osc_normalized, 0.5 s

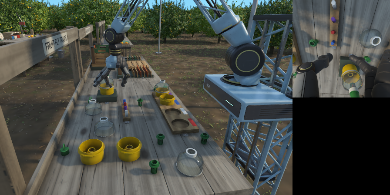R 636 -301 154, 1 -2 -100, 99 12 0, 51, tips 0 -38 175, 30 123 159, 0 36 178, -30 124 157. Base. Camera 570 778 518, -10 -92 -39, -99 10 1

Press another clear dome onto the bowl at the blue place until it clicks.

[0.620, 0.259, -0.164, 0.020, 0.020, -0.022, 0.33, 0.000, 0.000, 0.000, 0.000, 0.000, 0.000, 0.000, 0.000, 0.000, 0.000, 0.000, 0.000, 0.000, 0.000, 0.000]
